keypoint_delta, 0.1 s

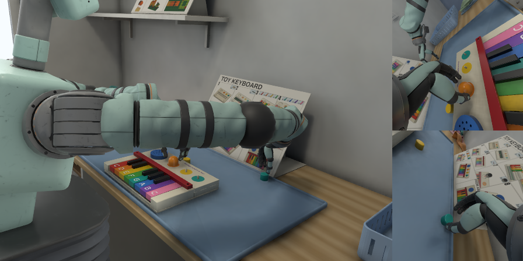R 233 425 944, 0 100 0, -17 0 98, 34, tips 13 16 104, 18 62 105, 3 63 105. L -54 401 952, 1 100 1, -94 1 35, 38, tips 12 -14 105, 18 -64 106, 3 -64 105. Base. Camera 474, 1 32 95, 100 -4 0

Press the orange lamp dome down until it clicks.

R500500500499500504500500495t500500500i500500499m500499501 L501492501509499496491499502t500493500i500506500m500505500 B500500500
